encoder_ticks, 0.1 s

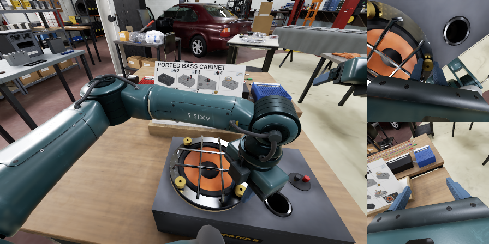R joints 122 70 -105 114 -120 66 60, 555 -347 377, 82 -12 -56, -16 -99 -2, 90. L joints 92 -1 -86 101 -87 93 46, 314 -95 197, 0 0 -100, -84 -55 0, 26. Torso joints 382. Base. Head 9 38. Camera 115 13 543, 78 12 -61, 15 -99 0
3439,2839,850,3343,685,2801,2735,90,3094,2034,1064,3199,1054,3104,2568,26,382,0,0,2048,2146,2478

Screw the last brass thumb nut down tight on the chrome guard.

3439,2840,850,3343,685,2801,2735,90,3090,2034,1067,3197,1052,3109,2259,14,382,0,0,2048,2146,2478
